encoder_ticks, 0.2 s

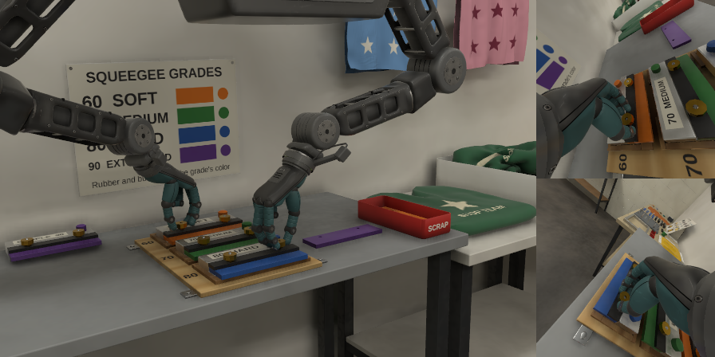R joints 3 46 -88 124 6 -41 -3, 51 -18 903, -1 0 -100, 0 100 0, 17, tips 15 30 124, 24 61 125, 6 63 126, -10 41 58. L joints 24 48 -78 112 39 -35 -8, 288 67 902, 0 0 -100, -28 96 0, 31, tips 15 -24 124, 23 -69 125, 6 -70 125, -10 -40 65. Torso joints 575. Base. Camera -773 578 1236, 80 -56 -21, -58 -82 -3
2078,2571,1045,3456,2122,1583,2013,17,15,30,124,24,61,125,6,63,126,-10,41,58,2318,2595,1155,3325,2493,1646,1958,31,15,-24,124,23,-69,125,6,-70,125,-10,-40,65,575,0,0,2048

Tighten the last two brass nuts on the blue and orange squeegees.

1851,2551,1198,3456,1833,1574,2279,2,16,40,122,23,57,124,6,57,123,-10,42,57,2119,2558,1313,3368,2174,1570,2288,30,15,-25,124,23,-69,125,6,-70,125,-10,-40,66,575,0,0,2048
